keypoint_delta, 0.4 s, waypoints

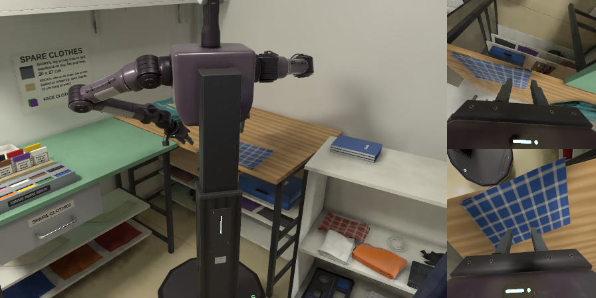R 88 720 1739, 1 99 13, -67 -9 74, 39. L -161 757 1644, 45 75 49, -84 18 51, 39. Base. Camera 1661, 1 43 90, 100 -2 0

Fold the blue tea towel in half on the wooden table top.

R482500542531493508507503494 L517522497499479526509441560 B500500500
